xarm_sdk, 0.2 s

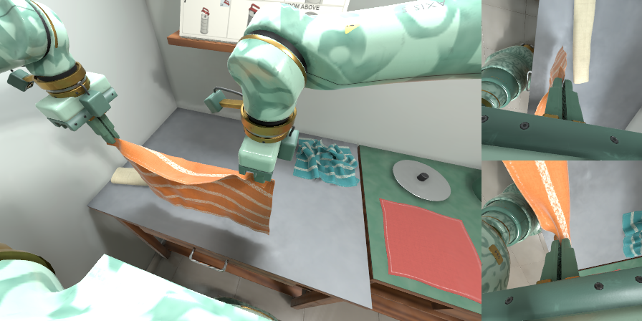R 343 54 1100, 6 -1 -100, 100 0 6, 2. L 342 402 1098, 6 0 -100, 100 -1 6, 2. Base. Head 18 50. Camera 132 25 1391, 61 20 -77, 31 -95 0
right.set_servo_cartesian([343.0, 53.6, 1100.2, 176.5, 0.3, 90.1])
right.set_gripper_position(18)
left.set_servo_cartesian([341.5, 401.5, 1098.2, 176.5, 0.1, 89.6])
left.set_gripper_position(19)
base.move(0.0, 0.0, 0.0)
head.move(18.1, 50.0)

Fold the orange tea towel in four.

right.set_servo_cartesian([318.2, 67.0, 1085.0, 178.0, 0.4, 90.1])
right.set_gripper_position(36)
left.set_servo_cartesian([316.0, 425.4, 1082.3, 178.1, 0.2, 89.6])
left.set_gripper_position(0)
base.move(-0.1, 0.0, 0.0)
